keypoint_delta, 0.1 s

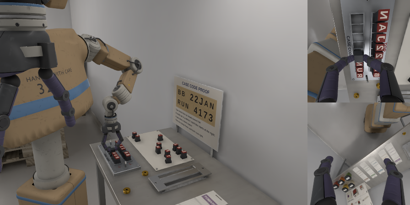R -165 150 303, 0 100 0, 28 0 96, 126, tips 0 -74 146, 0 74 147. L -204 572 1034, 0 100 0, 89 0 45, 17, tips 0 17 145, 0 -17 146. Base. Camera 630, 0 30 95, 100 0 0

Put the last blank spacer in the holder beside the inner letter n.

R500500500500500501500500501i500500500 L501503501486499493512499506t500489496i500517494 B500500500
